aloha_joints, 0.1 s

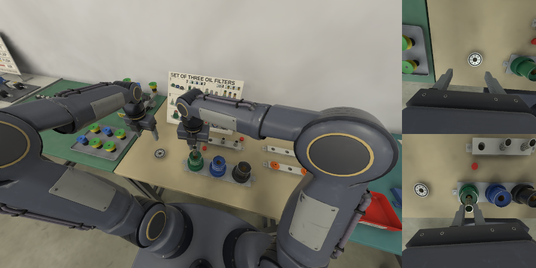R joints -46 40 12 84 -19 75 58, 345 126 158, 0 0 -100, 10 -100 0, 19. L joints -3 0 -16 106 -21 70 -6, 354 351 151, 0 0 -100, 0 -100 0, 77. Torso joints 462. Base. Camera 46 21 621, 62 16 -77, 25 -97 0
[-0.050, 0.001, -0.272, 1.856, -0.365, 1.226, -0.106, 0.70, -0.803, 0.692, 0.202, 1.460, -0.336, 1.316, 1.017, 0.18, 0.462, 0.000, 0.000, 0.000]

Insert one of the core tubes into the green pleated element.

[-0.050, 0.000, -0.272, 1.856, -0.365, 1.227, -0.106, 0.70, -0.797, 0.697, 0.198, 1.479, -0.340, 1.291, 1.017, 0.10, 0.462, 0.000, 0.000, 0.000]
